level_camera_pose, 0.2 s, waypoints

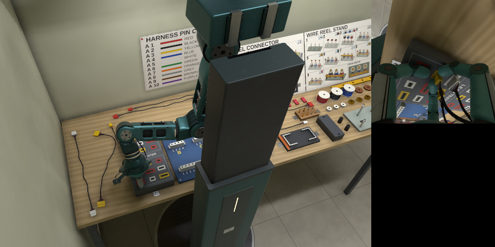R -167 1103 696, 1 99 15, -34 -14 93, 18, tips 0 -16 132, 17 10 135, -14 8 132. Base. Camera 1924, 1 75 67, 100 -2 0
R458776424501599515466486593018t500500500i500500500m500500500 B500500500

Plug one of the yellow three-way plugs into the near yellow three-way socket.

R458778424502599515466487593038t500487507i504503502m491505507
